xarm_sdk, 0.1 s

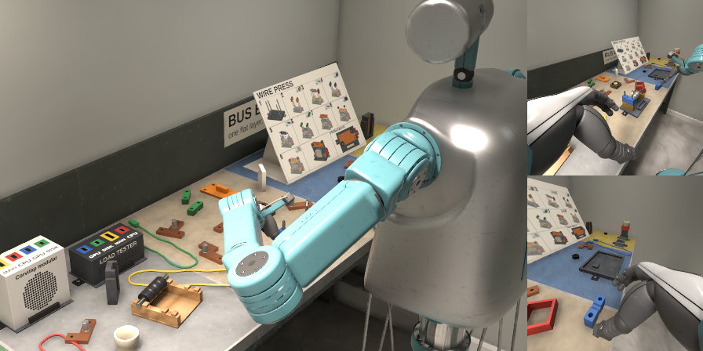R 345 -288 78, 53 -4 -85, -8 -100 0, 76, tips 15 1 124, 24 92 125, 7 93 126. L 329 165 191, -29 -49 -82, -86 51 0, 72, tips 15 -3 124, 24 -90 125, 7 -90 125. Base. Camera -460 1243 1002, 55 -71 -44, -79 -61 1
right.set_servo_cartesian([344.9, -287.7, 77.7, -179.7, -32.2, -4.8])
right.set_gripper_position(677)
right.move_thumb(15.0, 0.9, 124.3)
right.move_index(23.6, 92.2, 125.1)
right.move_middle(6.9, 92.5, 125.7)
left.set_servo_cartesian([329.4, 165.4, 191.1, -179.8, -34.8, -120.6])
left.set_gripper_position(641)
left.move_thumb(15.1, -2.9, 124.4)
left.move_index(24.3, -90.2, 125.5)
left.move_middle(6.8, -90.4, 125.1)
base.move(0.0, 0.0, 0.0)

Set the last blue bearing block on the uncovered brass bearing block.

right.set_servo_cartesian([346.9, -288.7, 74.7, -179.8, -32.2, -4.8])
right.set_gripper_position(676)
right.move_thumb(14.8, 0.5, 124.1)
right.move_index(23.6, 92.8, 125.4)
right.move_middle(6.9, 92.5, 125.8)
left.set_gripper_position(645)
left.move_thumb(15.1, -2.6, 124.4)
left.move_index(24.3, -90.4, 125.4)
left.move_middle(6.7, -90.5, 125.2)
base.move(0.2, 0.0, 0.0)
